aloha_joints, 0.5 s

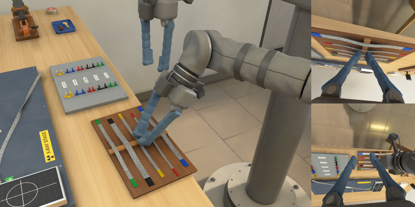R joints 74 32 -74 104 111 -112 95, 529 -87 141, 11 12 -99, -18 98 10, 44. L joints 60 21 -81 94 52 -89 98, 638 31 24, 62 -4 -79, 7 100 0, 15. Camera 888 508 520, -41 -69 -59, -86 52 0
[1.042, 0.372, -1.419, 1.633, 0.908, -1.555, 1.715, 0.12, 1.286, 0.566, -1.286, 1.819, 1.944, -1.949, 1.655, 0.36]

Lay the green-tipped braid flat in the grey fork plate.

[1.025, 0.418, -1.429, 1.722, 0.900, -1.558, 1.708, 0.04, 1.126, 0.450, -1.105, 1.641, 1.733, -1.796, 1.002, 0.13]
